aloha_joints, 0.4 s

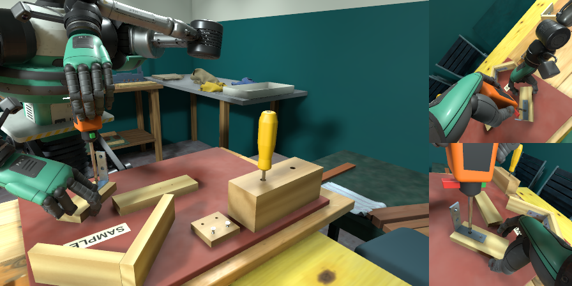R joints 80 89 -96 132 80 -25 19, 395 -181 32, -10 37 -93, 89 45 8, 58, tips 15 10 124, 24 83 126, 7 83 125, -10 40 66, -22 39 59. L joints 99 14 -77 121 61 -91 71, 362 -117 196, -2 1 -100, -84 54 2, 33, tips 27 -25 124, 19 -76 125, 4 -71 125, -12 -67 121, -28 -71 109. Torso joints 194. Base. Camera 862 -392 312, -55 76 -33, 81 59 0
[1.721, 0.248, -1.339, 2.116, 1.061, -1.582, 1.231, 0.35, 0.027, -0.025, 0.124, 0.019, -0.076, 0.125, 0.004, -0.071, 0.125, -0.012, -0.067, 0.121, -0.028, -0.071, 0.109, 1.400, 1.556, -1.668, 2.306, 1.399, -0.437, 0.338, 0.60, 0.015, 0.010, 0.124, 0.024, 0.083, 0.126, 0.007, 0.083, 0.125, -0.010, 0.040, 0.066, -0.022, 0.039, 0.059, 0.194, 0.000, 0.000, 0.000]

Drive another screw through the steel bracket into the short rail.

[1.716, 0.248, -1.346, 2.119, 1.052, -1.579, 1.234, 0.19, 0.024, -0.066, 0.105, 0.021, -0.053, 0.119, 0.004, -0.058, 0.120, -0.011, -0.064, 0.120, -0.028, -0.071, 0.109, 1.400, 1.557, -1.668, 2.306, 1.398, -0.436, 0.339, 0.60, 0.015, 0.011, 0.125, 0.024, 0.083, 0.126, 0.006, 0.084, 0.125, -0.010, 0.040, 0.066, -0.021, 0.039, 0.059, 0.194, 0.000, 0.000, 0.000]
